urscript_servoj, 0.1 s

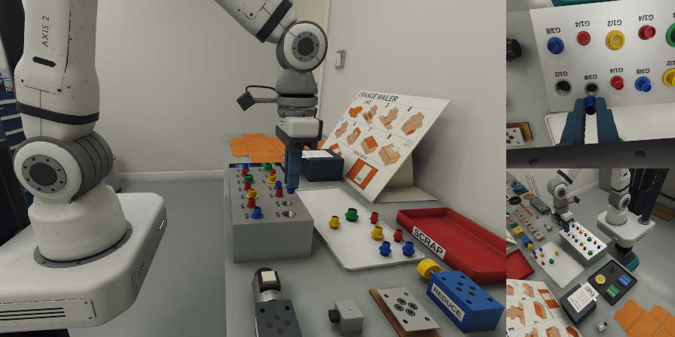R joints 3 7 121 0 51 -5, 460 -20 931, 0 0 -100, -3 100 0, 12. Torso joints 395. Base. Camera 350 -456 1114, 8 94 -34, 100 -8 1
servoj([0.0500, 0.1308, 2.1182, -0.0022, 0.8941, -0.0795])
rq_move(228)
set_torso([0.395])
set_base([0.000, 0.000, 0.0000])

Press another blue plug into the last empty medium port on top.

servoj([0.0479, 0.1248, 2.1287, -0.0003, 0.8933, -0.0782])
rq_move(255)
